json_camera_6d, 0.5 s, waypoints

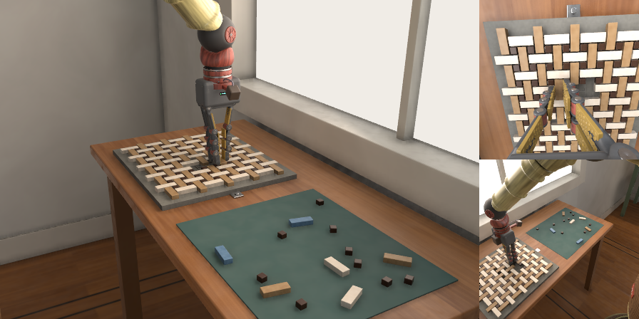R -47 -15 1181, 1 93 37, -88 19 -44, 15. Camera 469, 0 -93 -38
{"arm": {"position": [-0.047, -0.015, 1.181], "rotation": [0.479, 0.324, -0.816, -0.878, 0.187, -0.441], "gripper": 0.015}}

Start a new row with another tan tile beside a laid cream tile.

{"arm": {"position": [-0.047, -0.014, 1.182], "rotation": [0.479, 0.323, -0.816, -0.878, 0.187, -0.442], "gripper": 0.031}}
